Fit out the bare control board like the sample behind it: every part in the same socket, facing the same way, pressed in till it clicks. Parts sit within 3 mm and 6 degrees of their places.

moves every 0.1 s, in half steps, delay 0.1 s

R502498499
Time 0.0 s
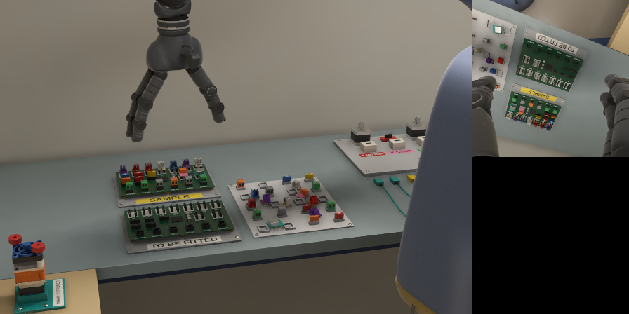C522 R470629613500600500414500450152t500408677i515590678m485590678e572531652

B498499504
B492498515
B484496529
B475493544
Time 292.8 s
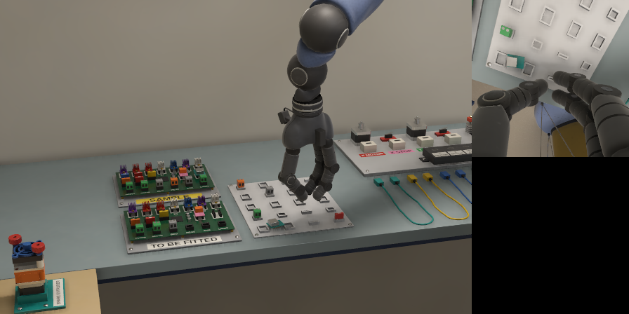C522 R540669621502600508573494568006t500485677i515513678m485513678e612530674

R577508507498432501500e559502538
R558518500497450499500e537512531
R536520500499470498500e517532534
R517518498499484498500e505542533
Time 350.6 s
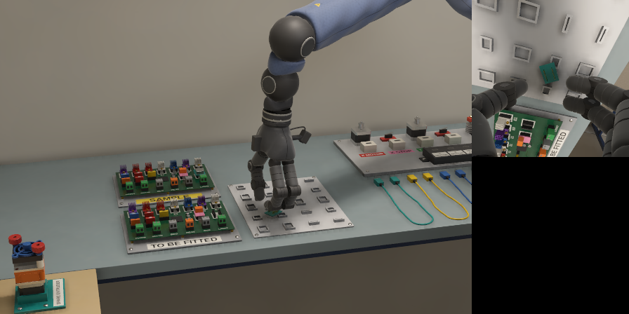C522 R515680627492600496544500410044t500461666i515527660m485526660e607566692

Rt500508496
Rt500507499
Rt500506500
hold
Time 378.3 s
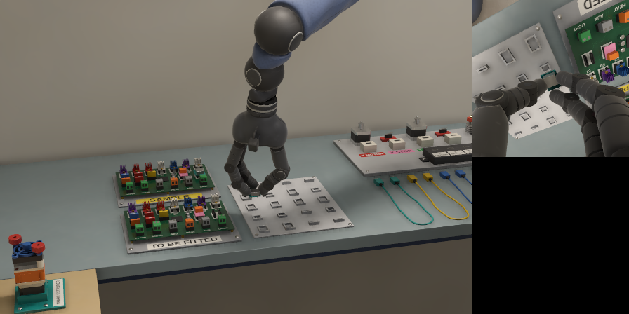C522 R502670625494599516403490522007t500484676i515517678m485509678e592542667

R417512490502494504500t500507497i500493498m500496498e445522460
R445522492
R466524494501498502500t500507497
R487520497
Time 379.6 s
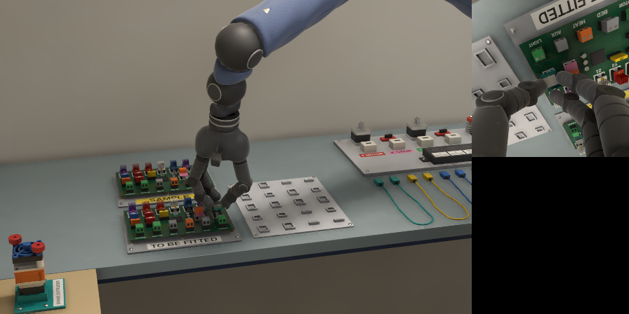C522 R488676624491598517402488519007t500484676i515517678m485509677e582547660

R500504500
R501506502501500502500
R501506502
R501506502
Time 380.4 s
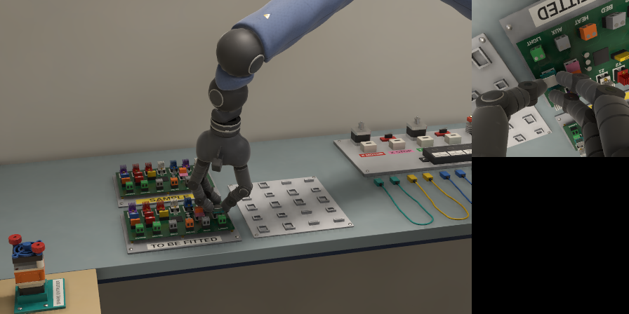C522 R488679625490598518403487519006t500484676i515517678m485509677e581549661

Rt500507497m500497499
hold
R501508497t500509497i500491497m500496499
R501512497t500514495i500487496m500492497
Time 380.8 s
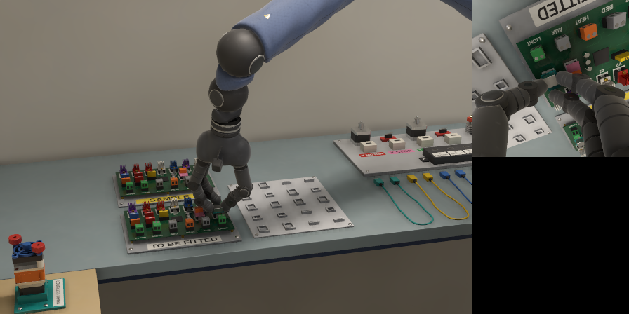C522 R488679625490598518403487519006t500485676i515517678m485508677e581549661

R502516499t500515494i500486495m500492497
R504520498t500513494i500487495m500493497e492512497
R504524498t500509496i500491497m500495497
R504524498t500505499i500494499m500498499
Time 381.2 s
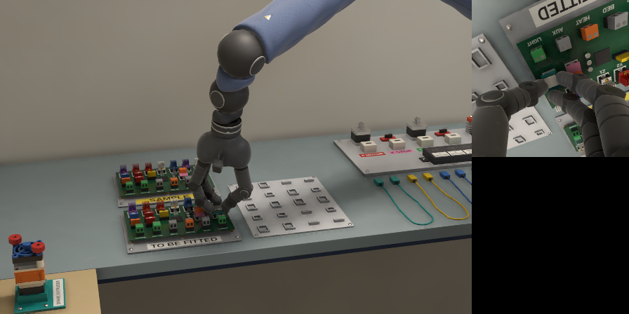C522 R489679625489598518403486519004t500486675i515517677m485508677e581549661

Rt500503500i500496500m500499500
hold
hold
R501512497t500502499i500497500m500499500
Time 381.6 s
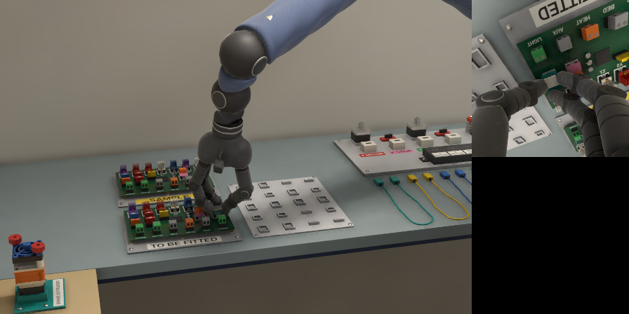C522 R489679625489598518403486519005t500485676i515517677m485508677e582549661

R501502497t500501500i500499500m500499500
R501500497t500499500i500501500m500501500
R501498497t500498500i500502500m500503500
R503498496t500498500i500503500m500504500
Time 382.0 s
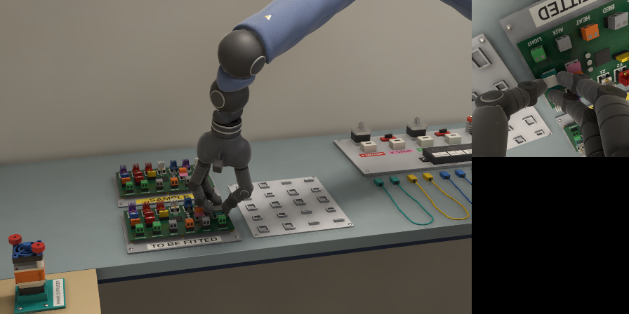C522 R489679625490598518403487519008t500483676i515518677m485509677e582549661

R503496496
R499492498499502498500t500499500i500503501
R498490501496504497500
R496490502495502498500i500502501
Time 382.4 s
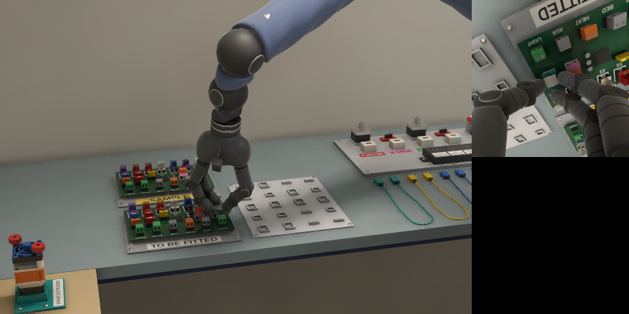C522 R488678625491598517403488520012t500482676i515520677m485511677e582549661

R498490501496502497500i500501500
Rm500503500
Ri500499500m500506500
Rt500499500i500498500m500506500
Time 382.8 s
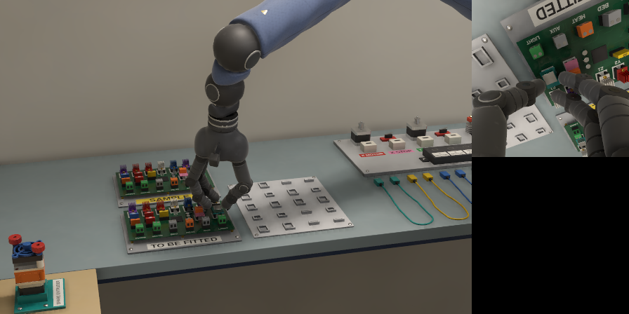C522 R488677625493599515403490521013t500482676i515521677m485514677e582549661

R499498498i500498501m500505501
hold
Rt500499501
Rt500503501i500496500m500496500
R501498497498500501500t500504500i500495500m500495500
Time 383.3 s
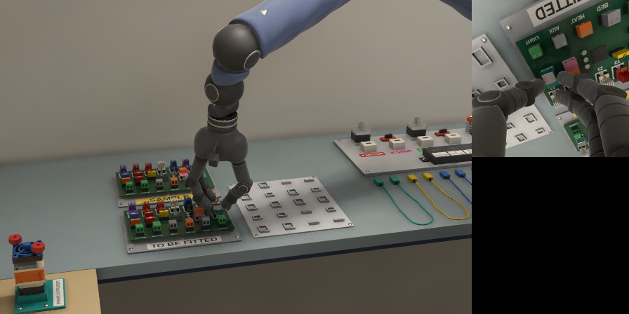C522 R488677625493599515403490521015t500481677i515518678m485518678e582549661

Rt500505500i500495500m500495500
R502500499499502503500t500501500i500495500m500495500
R504500498498504505500i500500499m500495500
R505500497499506507500t500500499i500500499m500495500
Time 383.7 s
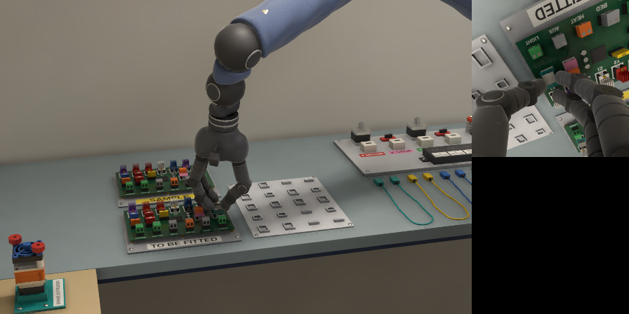C522 R488677625491599514403488523008t500483677i515516679m485512678e583549663

R505500497499506507500t500502499i500497499m500499500
R504500496498504505500t500513495i500487496m500492496
R504500498498504505500t500524489i500478492m500484492
R504500498t500530483i500472487m500478488
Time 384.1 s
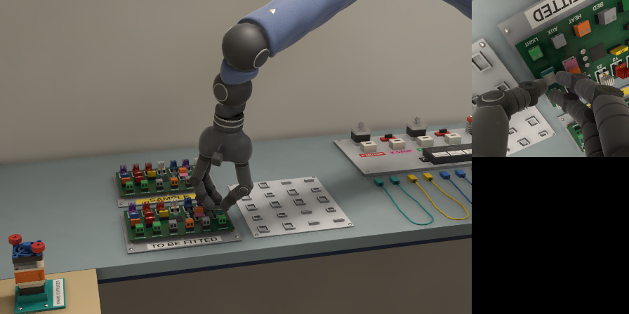C522 R489677625487598513405484526000t500488675i515516679m485503675e586550666

R504500498499502503500t500526485i500471486m500485491
R502508499t500520490i500471487m500490495e498504501
R504516500t500519490i500476489e493508499
R504522498
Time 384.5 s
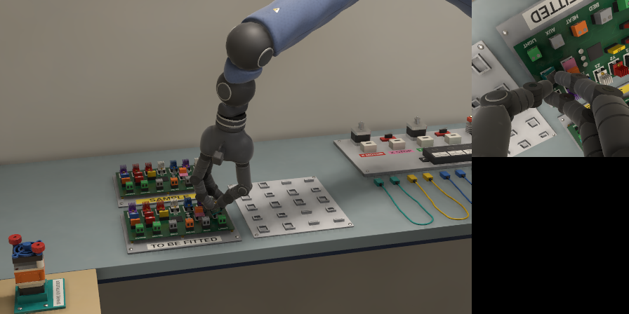C522 R489677625485598512405482527000t500492673i515515678m485501674e586550667

R504528498t500520489i500475489m500489494
R503534501t500521489m500488494
R503538501t500521488i500474489
hold
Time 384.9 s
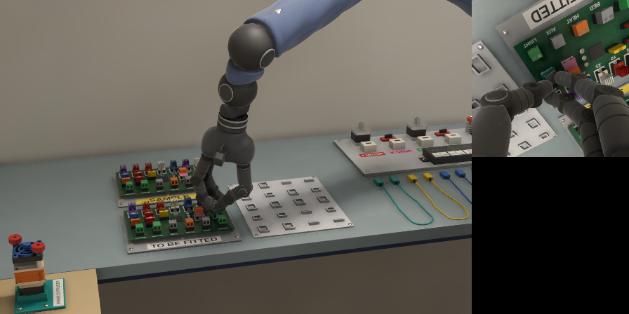C522 R489678625484598512406481527000t500492673i515516678m485501674e587551668

Rt500523487i500473488m500487493
R502536499
Rt500524486i500472488m500486492
R502536499
R502540499
R502542499
R502544499
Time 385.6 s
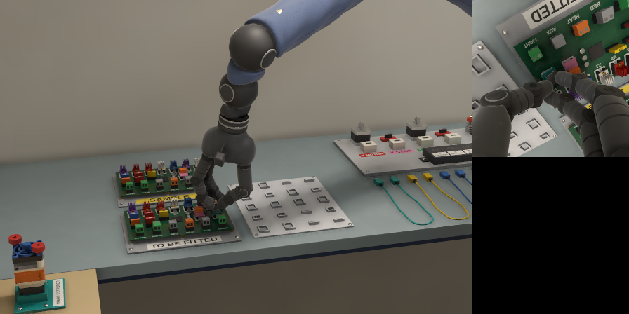C522 R489678625483598512406481528000t500493673i515516677m485500673e587551668

hold
hold
R503540501501500502500
R507538501498500510500
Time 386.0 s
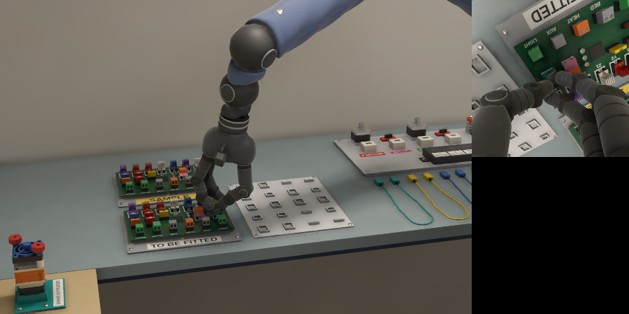C522 R489678625482598512406479528000t500493673i515516677m485500673e588551670

R507538501496500515500
R507536501496498515500
R507534501498498514500
R506534499497500513500e521542539
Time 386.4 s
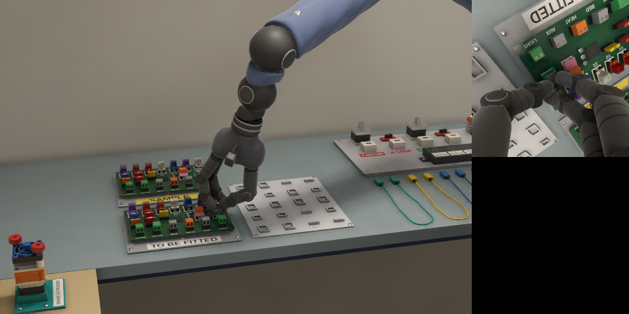C522 R490679626468594508410467528000t500493672i515517677m485501673e596554678

R506532499498500510500e516550537
R504530498500500504500e507548528
hold
Ri500470487m500485492
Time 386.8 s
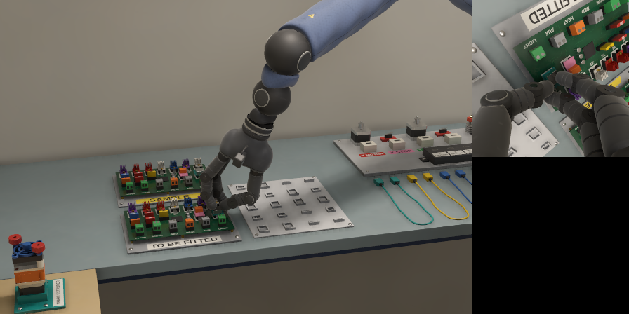C522 R490679626461592507413461529000t500494672i515517678m485501673e600560685

hold
hold
R502512499t500520489i500473489m500488494
R502498499t500507496i500484494m500500499
R502494499t500491502i500498499m500514503
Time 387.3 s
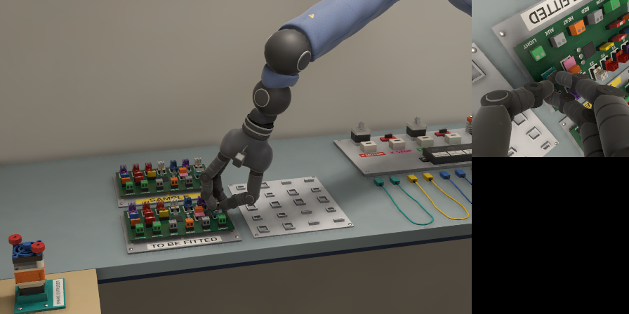C522 R490679626462592507412462529000t500493673i515516678m485501674e600560684

R502492499t500486503i500504500m500518504
R503484496t500485504
R503472496i500505501
R501462497500498500500t500497501i500502500
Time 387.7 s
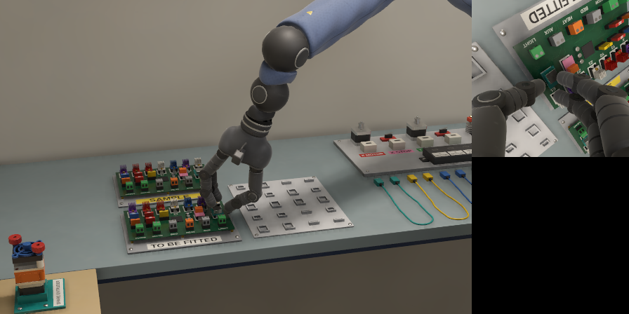C522 R491676626463593507412463529018t500478676i515520678m485518677e600558684

R496456497t500496500i500505500m500506501e509476496
R489446496500494496500t500488500i500512500m500514501
R478438495499486489500t500480500i500520500m500521500
R459442494499474480500t500475500i500525500m500526500
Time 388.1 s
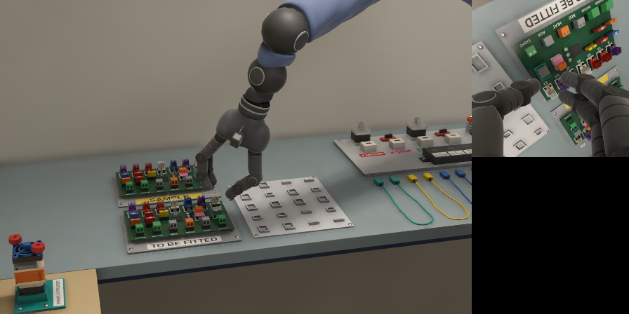C522 R488666625466594505409466524041t500467677i515531678m485530678e602552682

R443456493498464474500t500474500i500527500m500527500
R432474489501458470500t500473500i500528500m500528500e422484423
R431488487504458471500t500473500i500528500m500528500e408486405
R437496486506462475500t500480500i500520500e408492398
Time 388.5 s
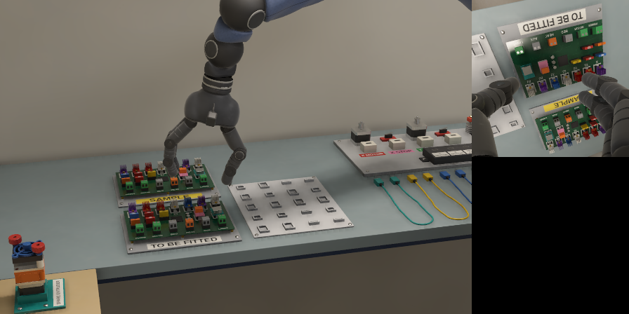C522 R476660624485599498401485497108t500434677i515564679m485564679e587548666

R448496490505466478500m500511499e416498401
R461496493505474484500
R471496494505482488500
R484502495504490494500
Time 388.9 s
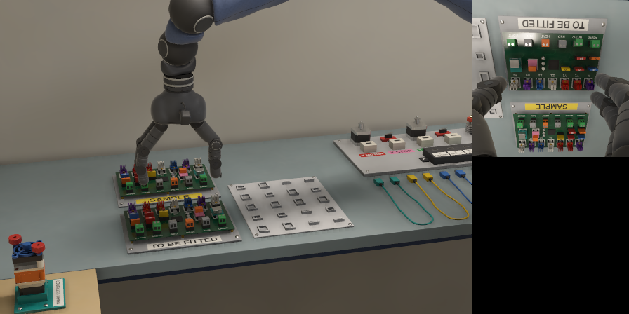C522 R467660622499600499403499477129t500423677i515575679m485575678e573546649

R496506497
R502504499
hold
hold
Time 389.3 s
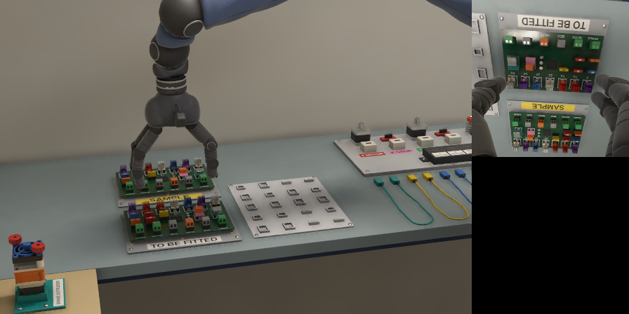C522 R466661622500600500403500476130t500423677i515575679m485575678e572547647

R491506482500500504500t500509499i500493499m500491500
R481514467500500509500t500513499i500489499m500488500
R472522452499500512500i500489499m500488500
R465524443496500515500t500506500i500488500m500488500e481528498
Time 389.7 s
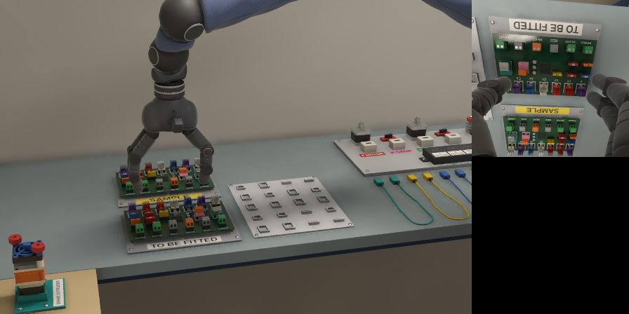C522 R462663617495600499403495475108t500434676i515565678m485565678e570550647

R464526440496500515500t500504500i500487500m500487500e483528497
R465524443496500515500t500505500i500487500m500487500e484530499
R472520452495500513500t500507500i500487500m500488500e487528502
R478514464496500511500t500508500i500488500m500488500e489524501
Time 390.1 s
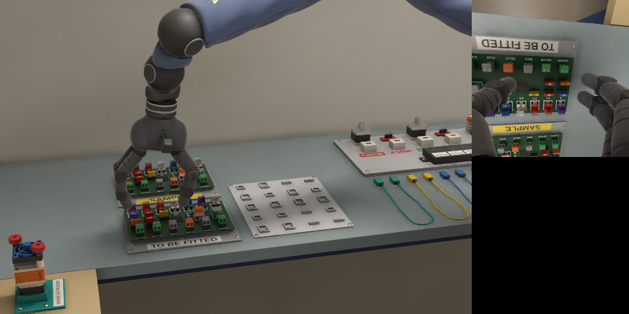C522 R455669606485599497404485476088t500440676i515550678m485550678e568554647

R488510479t500509500i500488500m500488500
R497508490t500509500i500488500m500488500
Rt500512500i500488500m500488500
Rt500512500i500489500m500488500
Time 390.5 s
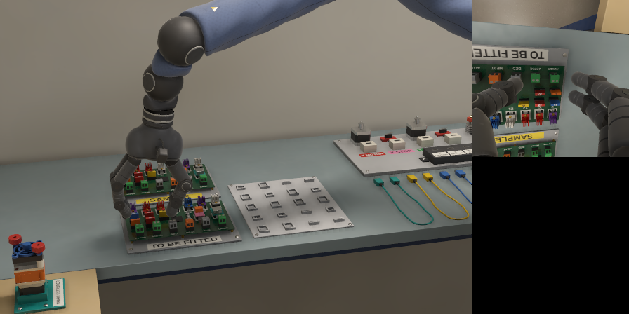C522 R453671603483598496405482476063t500451676i515536678m485536678e567556647

Rt500512500i500488500m500488500
Rt500512500i500489500m500488500
Rt500512500i500490500m500494500
Rt500512500i500496500m500495500
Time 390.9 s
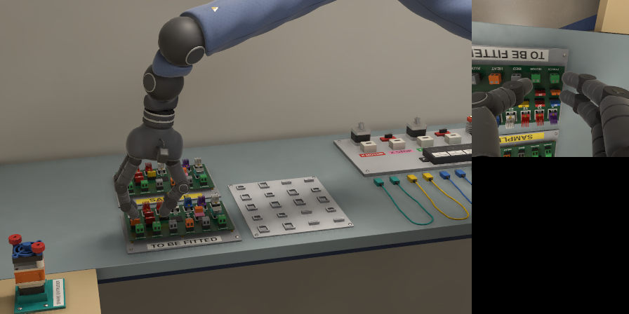C522 R453671603483598496405482476034t500466676i515523678m485523678e567556647

Rt500512500i500496500m500496500
Rt500502499m500497499
Rt500511496i500488497m500488497
Rt500502500i500499500m500499500
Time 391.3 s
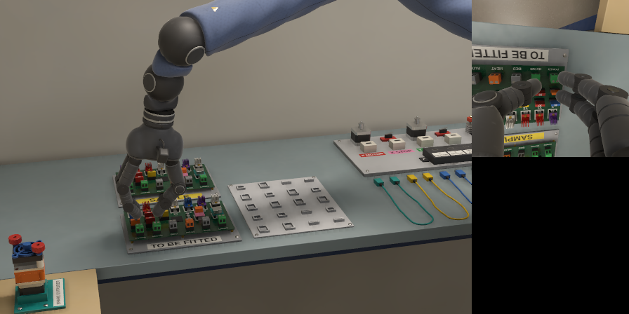C522 R453671603483598496405482476019t500476675i515518677m485517677e567556647

Rt500513496i500492497m500492497
Rt500498502i500505501m500505501
Rt500502500i500499500m500499500
Rt500496503i500505502m500506502
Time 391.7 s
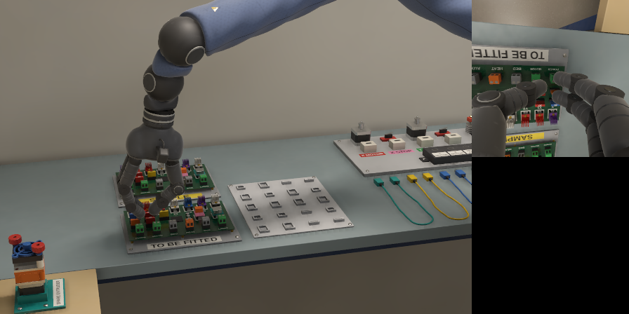C522 R453671603483598496405482476012t500481675i515516677m485516677e567556647

hold
hold
hold
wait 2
R499502498503500501500
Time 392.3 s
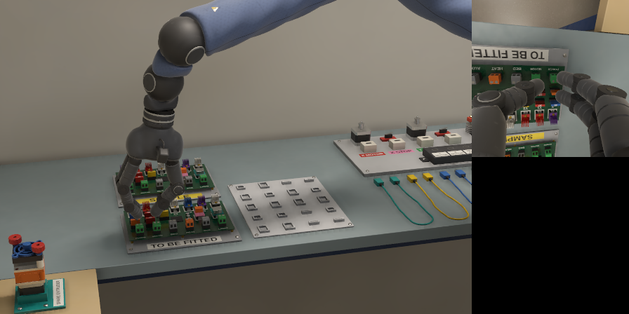C522 R453671603483598496405482476017t500480677i515518678m485519678e567556647

R499506498
R501510497502500499500
R501512497
R501512497
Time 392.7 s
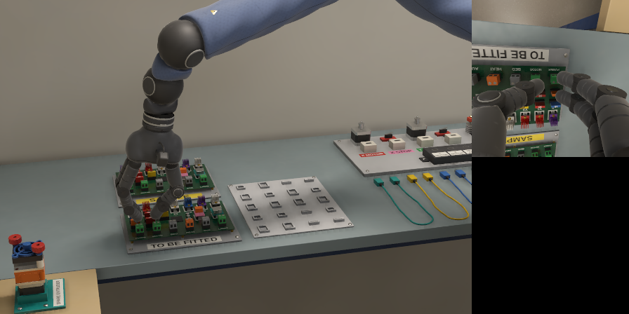C522 R453673603483599497405483476017t500480677i515518678m485519678e566557646

R502510499
R504510498
R504514498
R504518498t500497501
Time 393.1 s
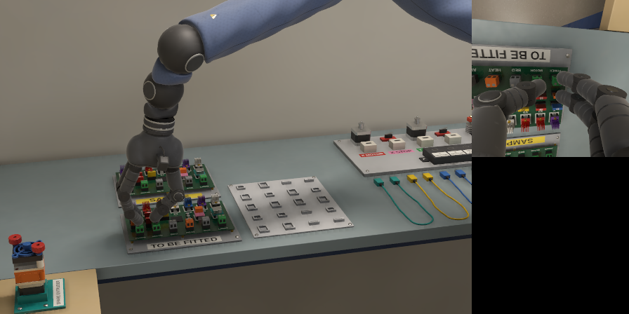C522 R453675604483599497405483476013t500484675i515518678m485519678e566558647

R503520496t500494502
Rt500493503
Rt500491504
Rt500490505
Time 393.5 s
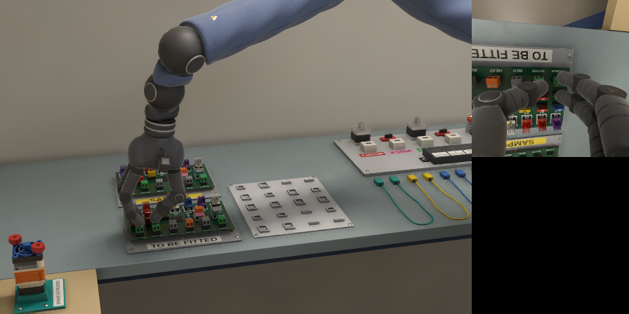C522 R454675604483599497404483476011t500485673i515518678m485519678e566559647

Rt500489505
R500514496t500488506
R501504497t500487506
R503492496t500486506
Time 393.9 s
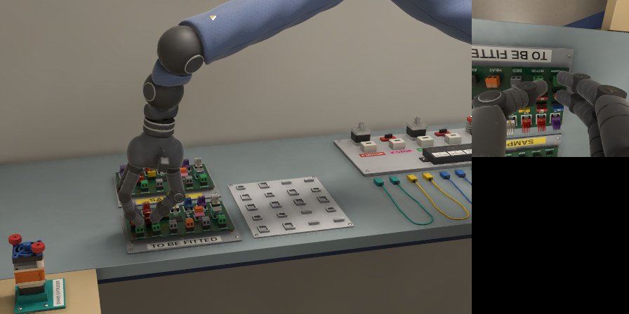C522 R453675604484599497404483476014t500482675i515518678m485519678e565559646

R503482496t500487505
R505470497e506484499
R505454502e509474496
R508444507502500499500t500502497i500504500m500504500
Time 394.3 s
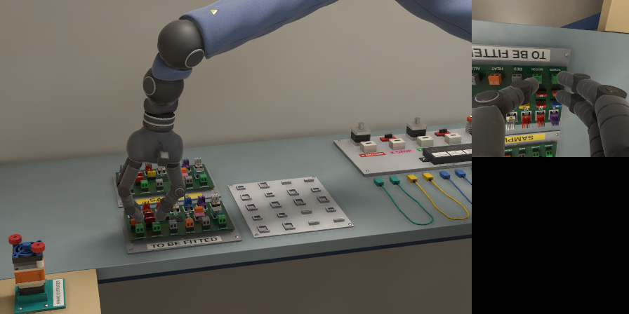C522 R454670604483599497405483476026t500470680i515518678m485519678e567555646

R520444526501500493500t500497496i500513500m500512500
R532450547503500487500t500488497i500520500m500520500
R542468562503500483500t500479499i500525500m500525500
R543486566505500482500t500475500i500527500m500527500e504484496
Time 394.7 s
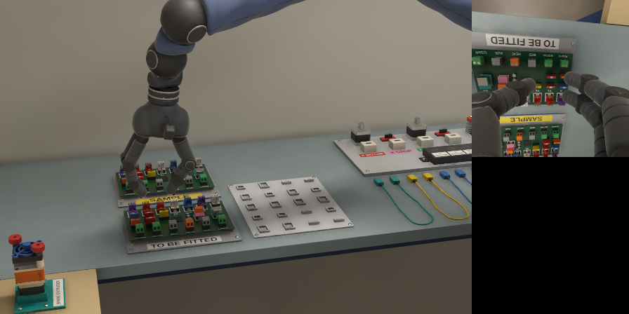C522 R460660613490600498404490475054t500460677i515537678m485537678e571549647

R539496557503500483500t500474500i500528500m500527500
R528498540503500487500t500473500i500528500m500528500
R517502521503500492500t500478500i500522500m500522500
R505506506t500487499
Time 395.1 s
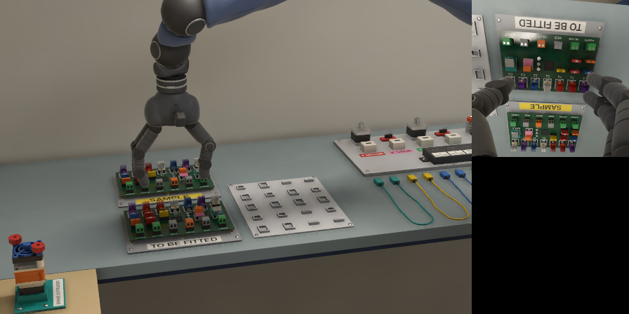C522 R466660622499600500403499475120t500428677i515570679m485570679e572547648

R501504497
hold
hold
hold
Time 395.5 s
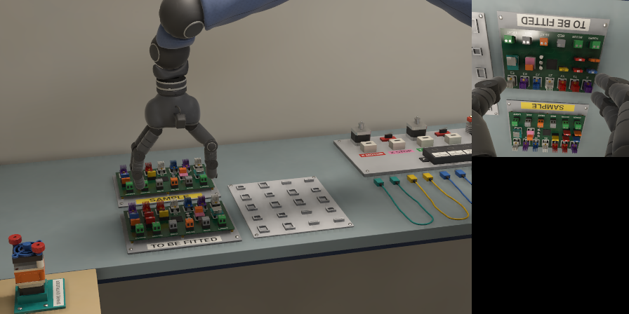C522 R466661622500600500403500475130t500423676i515575679m485575678e572547647

hold
hold
R505498478
R512498456
R518496429
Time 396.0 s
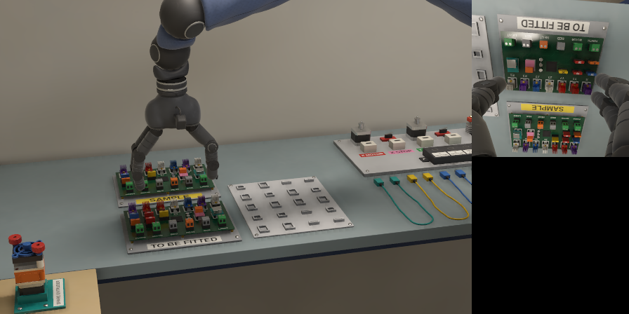C522 R467661618500600500403500475130t500423676i515575679m485575678e572547647

R523496411e490496480
R524498399e488494475
R525498401e485498474
R519498421
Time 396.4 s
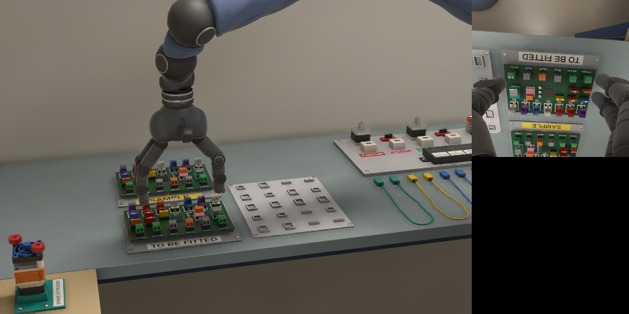C522 R472661599499600501403500475130t500423676i515575679m485575678e570545642

R516498446
R507498470
hold
hold
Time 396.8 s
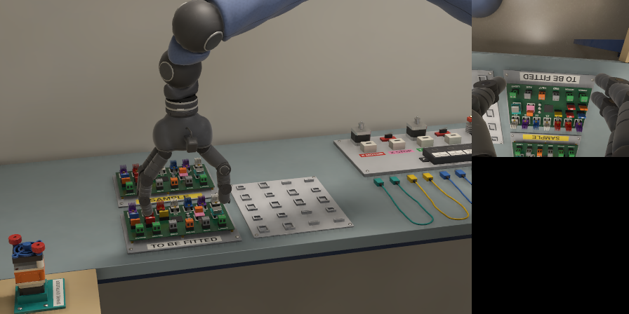C522 R474661592500600501403500475130t500423676i515575679m485575678e569545641

hold
R507502514499500503500t500510500i500493500m500492500
R513508531498500505500t500513500i500489500m500489500
R521514552498500510500i500489500m500489500
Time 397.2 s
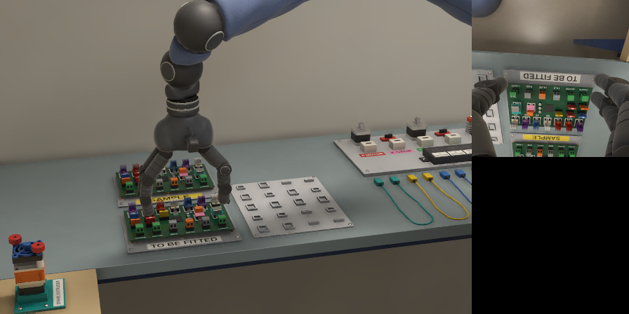C522 R475662595498600500403498475116t500431677i515570679m485569678e571546645

R525518564498500510500t500506500i500489500m500489500e542512571
R527522573497500513500t500504500i500489500m500488500e552514579
R530524579497500513500t500504500i500489500m500488500e558520585
R531524576497500513500t500506500i500489500m500488500e558524581
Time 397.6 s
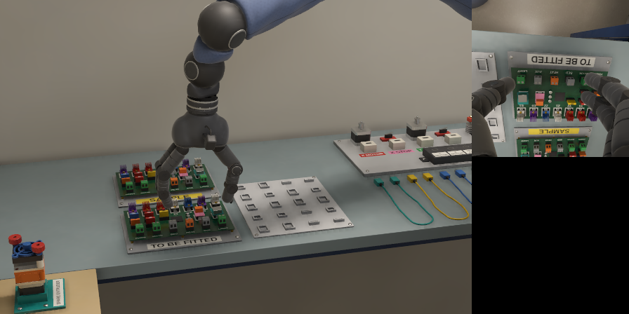C522 R480667611489599498404489475096t500438676i515556678m485555678e582548661

R526520565496500511500t500508500i500489500m500488500e552520568
R519516548497500508500t500509500i500488500m500488500
R514510533498500505500t500509500i500488500m500488500
R509508518t500509500i500488500m500488500
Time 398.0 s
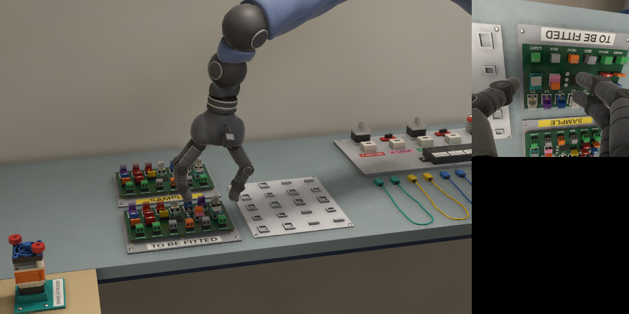C522 R484671622483598496405483476072t500447677i515543678m485541678e591551673

R503506505t500512500i500487500m500488500
Rt500512500i500487500m500488500
Rt500512500i500487500m500487500
Rt500512500i500488500m500488500
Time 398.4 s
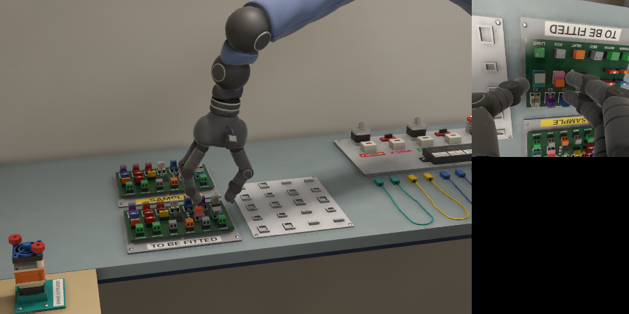C522 R484672623483598496405482476044t500461677i515528679m485527678e592552674

Rt500512500i500494500m500494500
R501498497t500512500i500495500m500496500
Rt500505500i500498499
Rt500507497i500491497m500492497
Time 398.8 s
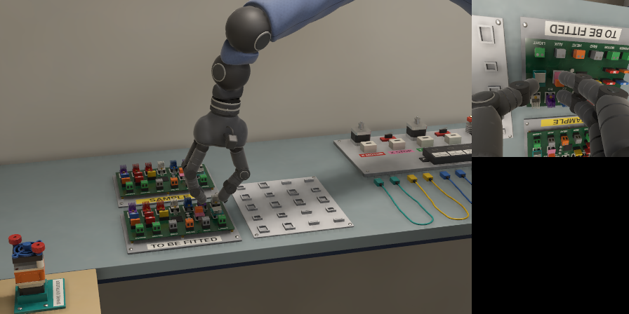C522 R484672623483598496405482476023t500474677i515520678m485520678e592552674

Rt500503500i500499500m500499500
Rt500506499i500496499m500495499
Rt500515495i500490496m500489496
Rt500501501i500502501m500502501
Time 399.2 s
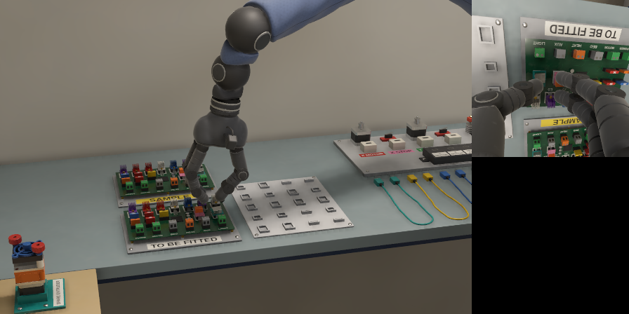C522 R484672623483598496405482476009t500482675i515514676m485513677e592552674

hold
hold
hold
Rm500502500
